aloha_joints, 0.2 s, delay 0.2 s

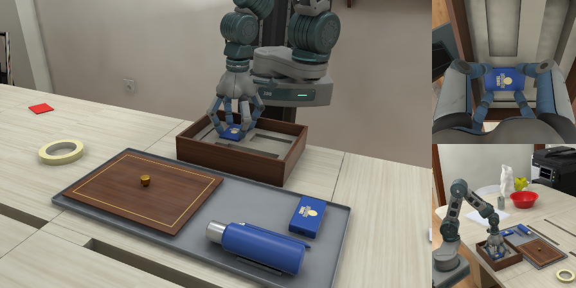R joints -37 85 12 134 0 34 17, 381 -106 57, 0 0 -100, 42 -91 0, 69, tips 0 -44 157, 44 0 157, 0 44 157, -45 0 157. Torso joints 534. Base. Camera 1268 -64 465, -88 -9 -46, -11 99 1
[-0.647, 1.478, 0.204, 2.339, -0.001, 0.599, 0.304, 0.43, 0.000, -0.044, 0.157, 0.044, 0.000, 0.157, 0.000, 0.044, 0.157, -0.045, 0.000, 0.157, 0.534, 0.000, 0.000, 0.000]

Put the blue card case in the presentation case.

[-0.647, 1.479, 0.202, 2.341, -0.002, 0.597, 0.303, 0.50, 0.000, -0.050, 0.157, 0.050, 0.000, 0.157, 0.000, 0.051, 0.158, -0.050, 0.000, 0.158, 0.534, 0.000, 0.000, 0.000]
